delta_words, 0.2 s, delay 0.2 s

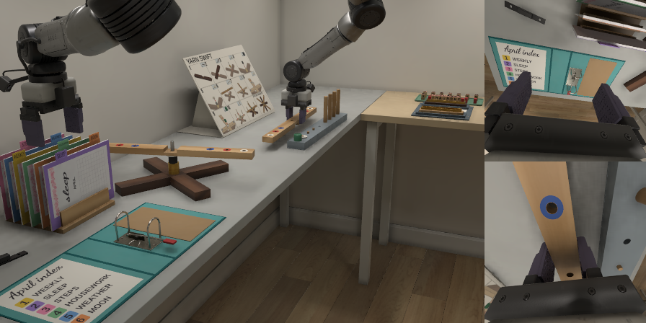R 182 477 1891, 0 100 1, 90 0 -43, 36. L -371 279 1034, 0 100 0, 44 0 90, 94. Base. Camera 518, -1 32 95, 100 2 0

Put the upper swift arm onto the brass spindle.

R left 53 up 36 near 65 ccw 2 close 36 L right 0 B500500500
